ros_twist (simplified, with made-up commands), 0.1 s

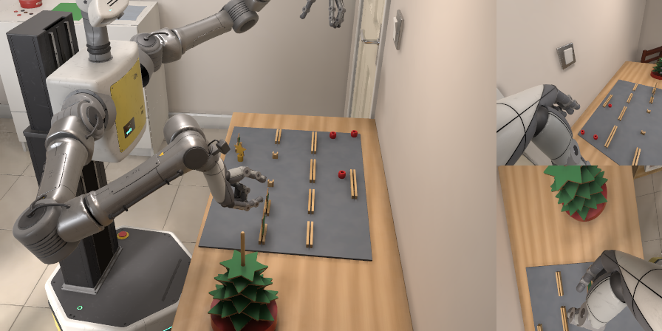R 577 -352 168, 70 62 -36, -7 -44 -90, 17, tips 15 28 134, 16 74 135, 7 47 80, -11 44 71. L 639 331 350, -22 -37 -91, -86 52 0, 104, tips 9 10 133, 25 -112 135, 6 -113 135, -11 -113 131. Base. Camera 749 -1334 893, -16 82 -55, 98 19 -1

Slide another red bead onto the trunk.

right_twist: {linear: {x: 0.112, y: 0.247, z: -0.051}, angular: {x: -0.53, y: -0.07, z: 0.50}}
right_gripper: {position: 0.017}
right_thumb: {thumb_x: 0.000, thumb_y: 0.000, thumb_z: 0.000}
right_index: {index_x: 0.000, index_y: 0.000, index_z: 0.000}
right_middle: {middle_x: 0.000, middle_y: 0.000, middle_z: 0.000}
right_ring: {ring_x: 0.000, ring_y: 0.000, ring_z: 0.000}
left_twist: {linear: {x: 0.003, y: 0.002, z: -0.002}, angular: {x: 0.00, y: 0.00, z: 0.00}}
left_gripper: {position: 0.104}
left_thumb: {thumb_x: 0.000, thumb_y: 0.000, thumb_z: 0.000}
left_index: {index_x: 0.000, index_y: 0.000, index_z: 0.000}
left_middle: {middle_x: 0.000, middle_y: 0.000, middle_z: 0.000}
left_ring: {ring_x: 0.000, ring_y: 0.000, ring_z: 0.000}
cmd_vel: {linear: {x: 0.000, y: 0.000}, angular: {z: 0.00}}
